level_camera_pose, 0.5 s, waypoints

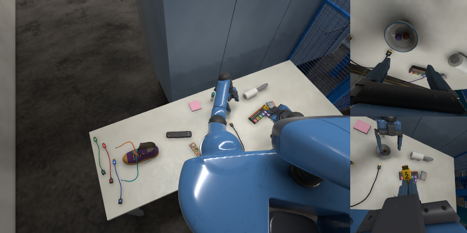R 497 974 569, -8 75 66, 67 -45 59, 6. L 348 1151 727, 36 88 -31, 65 0 76, 94. Base. Camera 1250, -3 87 49, 100 4 0
R624744392492575566567455559006 L587788432536588469565500576094 B500500500

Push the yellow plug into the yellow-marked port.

R625743392493575566567455559000
